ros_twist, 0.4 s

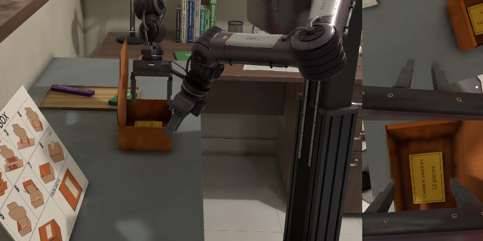R 392 -175 110, 12 32 -94, 94 -35 0, 94. L 418 84 131, 32 -29 -90, -67 -74 0, 30. Base. Camera 887 1387 739, -33 -86 -39, -94 35 2

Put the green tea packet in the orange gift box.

right_twist: {linear: {x: -0.097, y: -0.185, z: 0.026}, angular: {x: 0.00, y: -0.01, z: -0.11}}
right_gripper: {position: 0.091}
left_twist: {linear: {x: -0.001, y: -0.001, z: 0.001}, angular: {x: 0.00, y: 0.00, z: 0.00}}
left_gripper: {position: 0.030}
cmd_vel: {linear: {x: 0.000, y: 0.000}, angular: {z: 0.000}}
